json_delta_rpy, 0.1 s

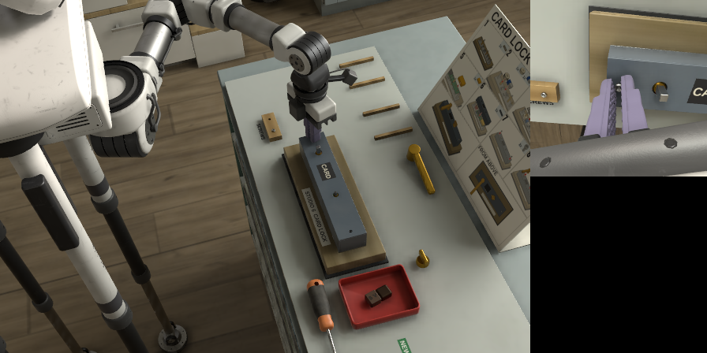R 609 43 958, -1 1 -100, 32 -95 -1, 8. Base. Camera 374 -912 2013, 8 64 -77, 97 -24 -10

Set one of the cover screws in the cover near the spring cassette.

{"arm": {"position": {"x": 0.0, "y": 0.0, "z": 0.5}, "grip": 0.20}}
